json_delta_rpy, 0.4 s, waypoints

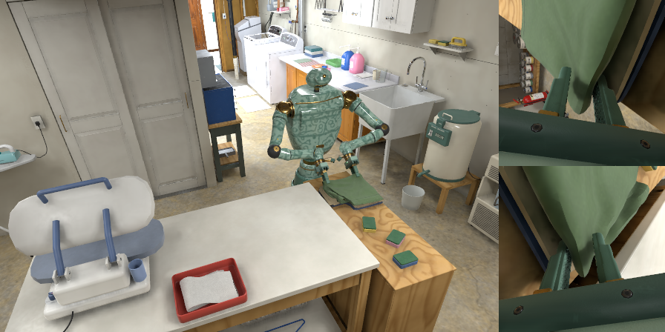R 473 -101 -4, 79 -1 -62, 62 -1 79, 26. L 469 109 -6, 79 -1 -62, -62 -1 -79, 26. Base. Camera 2010 -907 1162, -84 17 -51, 25 97 -8

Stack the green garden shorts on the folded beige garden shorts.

{"right": {"position": {"x": -64.7, "y": -0.2, "z": 1.8}, "rotation": {"roll": 0.0, "pitch": 0.1, "yaw": 0.0}}, "left": {"position": {"x": -64.7, "y": -1.0, "z": 1.2}, "rotation": {"roll": 0.4, "pitch": -0.5, "yaw": -0.1}}, "base": {"forward": 0.0, "left": 0.1, "turn_left": 0.0}}
